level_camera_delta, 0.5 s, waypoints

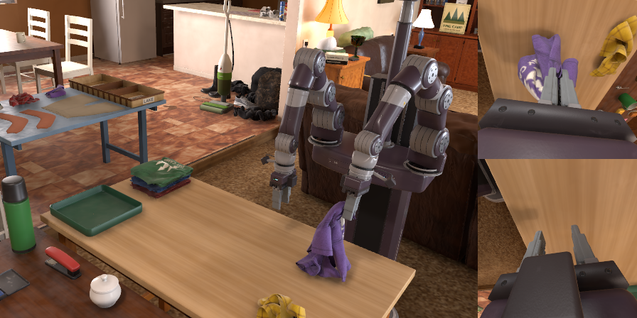R 183 776 1400, 0 100 0, -59 0 -81, 48. L 361 687 1179, -15 98 -14, -58 -20 -79, 8. Base. Camera 1711, 2 40 91, 100 -5 0

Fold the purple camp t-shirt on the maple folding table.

R500500500500500500500 L474417519482500524498 B500500500
